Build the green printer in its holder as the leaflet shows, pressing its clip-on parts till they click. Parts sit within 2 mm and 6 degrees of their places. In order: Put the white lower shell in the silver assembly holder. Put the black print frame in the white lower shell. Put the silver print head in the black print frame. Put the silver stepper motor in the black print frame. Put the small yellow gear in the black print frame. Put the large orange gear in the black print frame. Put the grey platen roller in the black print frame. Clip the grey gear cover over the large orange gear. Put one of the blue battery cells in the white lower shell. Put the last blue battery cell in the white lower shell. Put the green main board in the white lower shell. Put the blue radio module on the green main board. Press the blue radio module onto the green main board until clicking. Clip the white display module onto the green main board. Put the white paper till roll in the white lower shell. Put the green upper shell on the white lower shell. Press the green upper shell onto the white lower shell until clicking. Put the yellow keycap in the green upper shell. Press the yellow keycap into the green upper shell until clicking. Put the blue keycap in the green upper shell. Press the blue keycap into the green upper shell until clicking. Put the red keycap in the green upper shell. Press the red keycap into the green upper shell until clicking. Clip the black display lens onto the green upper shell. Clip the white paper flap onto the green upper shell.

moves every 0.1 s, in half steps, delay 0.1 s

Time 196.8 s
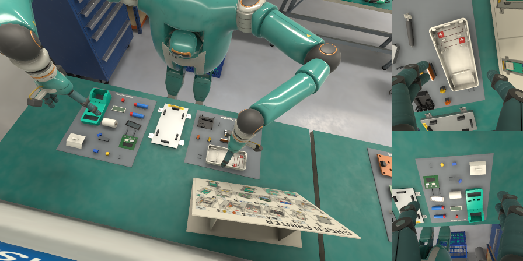C562 R417632334500600500402500521126t500425646i512574647m488574647e388577404 L550671315500600500459500409097t500559646i512444647m488444647e605596362

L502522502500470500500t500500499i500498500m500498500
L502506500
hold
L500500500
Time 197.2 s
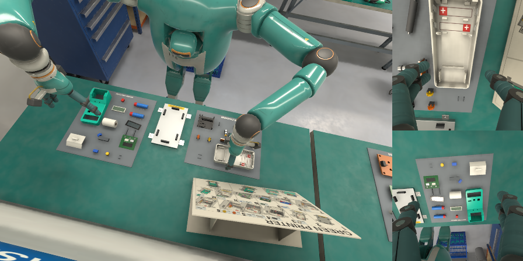C562 R417632334500600500402500521126t500425646i512574647m488574647e388577404 L551676315500600500483500402095t500557645i512445647m488445647e605598362

hold
hold
L502498502500528500500
L504496501500558500500
L506496501500572500500e505494503
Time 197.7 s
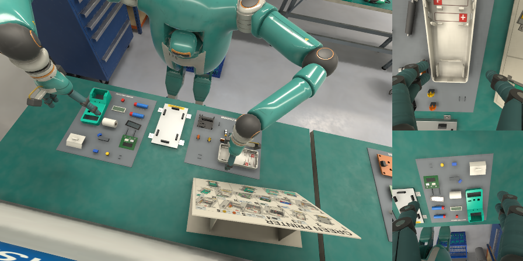C562 R417632334500600500402500521126t500425646i512574647m488574647e388577404 L551676315500600500474500403096t500557645i512444647m488444647e605598362

L507498503500576500500
L507500503500576500500
L507500503500576500500
L507500503500576500500
